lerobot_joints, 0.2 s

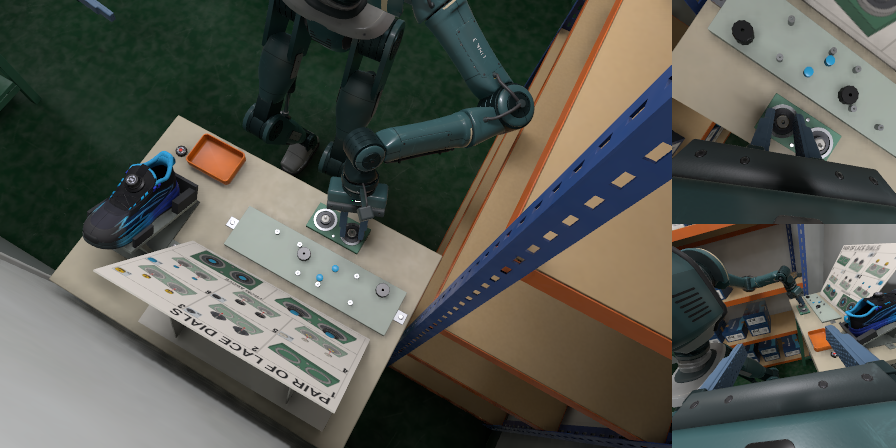R joints 2 48 25 121 -50 87 -50, 325 -237 247, 6 97 -22, 100 -6 2, 110. L joints 31 61 -36 118 -135 88 61, 461 345 37, 39 15 -91, 36 -93 0, 27. Torso joints 386. Base. Camera 778 473 1015, -30 -16 -94, -50 87 1
{"right_j1.pos": 1.5, "right_j2.pos": 48.0, "right_j3.pos": 25.0, "right_j4.pos": 120.9, "right_j5.pos": -49.9, "right_j6.pos": 87.5, "right_j7.pos": -49.9, "right_grip.pos": 100, "left_j1.pos": 30.7, "left_j2.pos": 61.5, "left_j3.pos": -35.7, "left_j4.pos": 117.6, "left_j5.pos": -134.6, "left_j6.pos": 87.9, "left_j7.pos": 61.4, "left_grip.pos": 24, "t1.pos": 386.0, "forward.pos": 0.0, "left.pos": 0.0, "turn_left.pos": 0.0}

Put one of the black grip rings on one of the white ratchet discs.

{"right_j1.pos": 1.5, "right_j2.pos": 48.0, "right_j3.pos": 25.0, "right_j4.pos": 120.9, "right_j5.pos": -49.8, "right_j6.pos": 87.5, "right_j7.pos": -49.9, "right_grip.pos": 100, "left_j1.pos": 31.5, "left_j2.pos": 61.6, "left_j3.pos": -35.3, "left_j4.pos": 118.0, "left_j5.pos": -133.7, "left_j6.pos": 88.9, "left_j7.pos": 61.2, "left_grip.pos": 24, "t1.pos": 386.0, "forward.pos": 0.0, "left.pos": 0.2, "turn_left.pos": 0.0}
